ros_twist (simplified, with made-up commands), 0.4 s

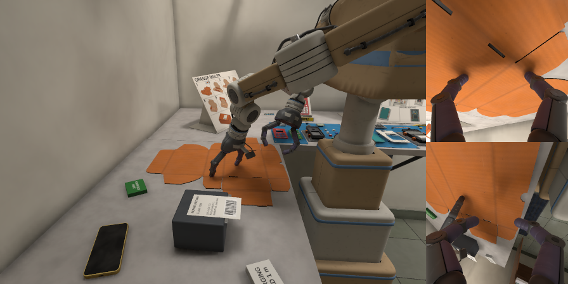R 266 11 67, 38 30 -87, -92 6 -38, 58, tips 0 -38 137, 0 37 138. L 441 72 18, 25 -25 -94, 70 71 0, 99, tips 0 57 146, 0 -59 147. Base. Camera 414 800 412, 9 -92 -38, -100 -9 -1

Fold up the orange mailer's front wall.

right_twist: {linear: {x: -0.029, y: -0.095, z: -0.081}, angular: {x: -0.01, y: -0.04, z: 0.01}}
right_gripper: {position: 0.058}
right_thumb: {thumb_x: 0.000, thumb_y: 0.000, thumb_z: 0.000}
right_index: {index_x: 0.000, index_y: 0.000, index_z: 0.000}
left_twist: {linear: {x: 0.001, y: -0.002, z: 0.002}, angular: {x: 0.00, y: 0.00, z: 0.00}}
left_gripper: {position: 0.097}
left_thumb: {thumb_x: 0.000, thumb_y: 0.001, thumb_z: 0.003}
left_index: {index_x: 0.000, index_y: 0.000, index_z: 0.000}
cmd_vel: {linear: {x: 0.000, y: 0.000}, angular: {z: 0.000}}
